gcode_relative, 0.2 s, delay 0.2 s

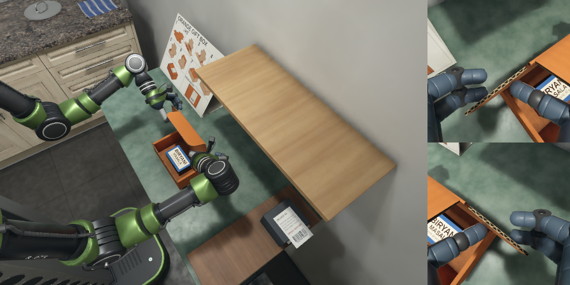R 583 -118 159, 49 44 -75, 66 -75 -1, 23, tips 0 -21 129, 12 20 130, -12 19 130. L 580 110 159, 51 -42 -75, -63 -78 1, 23, tips 0 21 129, 12 -21 130, -12 -19 131. Base. Camera 349 -474 925, 30 44 -85, 83 -55 1

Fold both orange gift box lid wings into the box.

T1 G91 G1 X-7.8 Y-4.4 Z-1.9 A-0.3 B0.5 C0.1 S18.5
T1 M100 (thumb) 0.0 -3.1 0.2
T1 M100 (index) 0.0 -2.3 0.5
T1 M100 (middle) 0.0 4.0 0.2
T2 G91 G1 X-7.9 Y4.2 Z-1.5 A0.4 B0.3 C0.0 S22.7
T2 M100 (index) 0.0 2.7 -0.5
T2 M100 (middle) 0.0 -2.3 0.1
